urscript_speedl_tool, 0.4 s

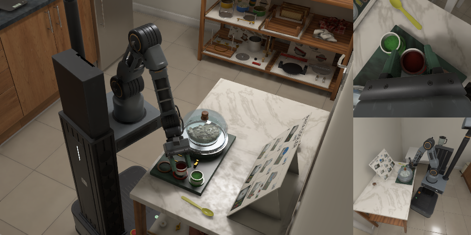R 45 1154 1045, 25 63 -73, -95 2 -31, 48. Base. Camera 1222, 1 65 76, 100 -2 0

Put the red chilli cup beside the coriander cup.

speedl(in_tool([-0.008, 0.001, 0.008, -0.01, 0.01, 0.00]), a=5)
rq_move(151)
set_base([0.000, 0.000, 0.000])
